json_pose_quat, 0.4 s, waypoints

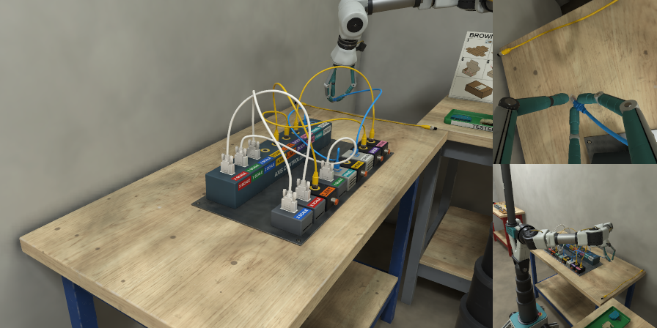R 630 -380 117, 26 -29 -92, -63 68 -38, 14, tips 0 -17 199, 11 5 201, -11 5 201. Base. Camera 20 1003 532, 53 -74 -41, -82 -58 0
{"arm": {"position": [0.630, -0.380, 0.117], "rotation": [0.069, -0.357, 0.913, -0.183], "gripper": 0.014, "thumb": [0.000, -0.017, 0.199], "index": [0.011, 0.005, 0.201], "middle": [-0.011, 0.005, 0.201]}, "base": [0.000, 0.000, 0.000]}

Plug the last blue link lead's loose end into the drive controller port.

{"arm": {"position": [0.627, -0.328, 0.181], "rotation": [-0.013, -0.217, 0.975, 0.041], "gripper": 0.000, "index": [0.001, 0.004, 0.198], "middle": [-0.001, 0.004, 0.198]}}
